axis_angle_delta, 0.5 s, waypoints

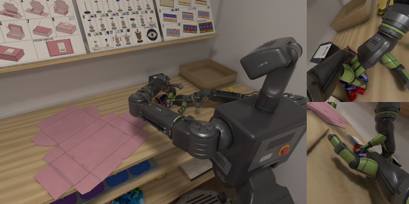R 555 -2 720, 23 27 -93, 64 68 36, 95, tips 120 35 37, 25 139 102, 4 150 105, -17 140 103, -24 37 55. L 588 14 764, -8 -4 -100, -66 75 2, 96, tips 14 4 124, 21 -105 125, 5 -153 102, -17 -145 98, -38 -123 85. Base. Camera -291 546 1466, 75 -34 -57, -40 -91 2

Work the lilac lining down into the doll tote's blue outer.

right position: 0.2 0.1 -0.2; rotation: -0.89 -0.44 0.16 2.1; gripper: 9.5; index: 0.1 0.0 0.0; middle: 0.0 -0.1 0.0; ring: 0.0 0.0 0.0; little: 0.0 0.0 0.0
left position: -0.1 -0.1 -0.2; rotation: -0.06 1.00 0.02 0.2; thumb: 0.1 0.0 0.0; index: 0.1 -0.2 0.0; middle: 0.0 0.0 0.0; ring: 0.0 0.0 0.0; little: 0.0 0.1 0.0
